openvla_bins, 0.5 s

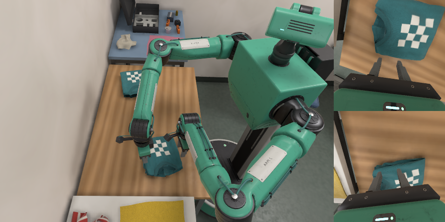R -104 205 1020, -1 66 75, -25 -73 64, 44. L 68 184 1049, -11 67 73, -24 -73 64, 44. Base. Camera 999, 5 -65 -76

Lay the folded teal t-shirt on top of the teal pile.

128 78 178 116 126 129 109 95 81 173 114 124 131 109 128 128 128
